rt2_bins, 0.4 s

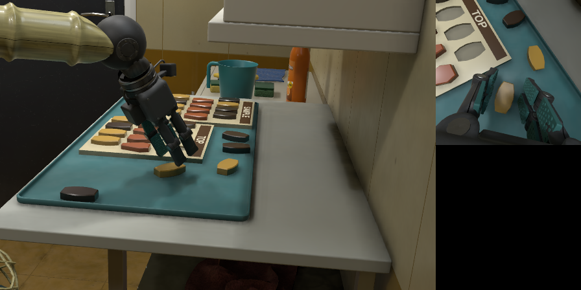R 821 -217 55, 29 41 -86, 80 -60 -1, 47. Camera 1108 -1146 390, -20 93 -32, 97 23 5

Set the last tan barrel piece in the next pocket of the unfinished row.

0 128 127 121 128 126 126 149
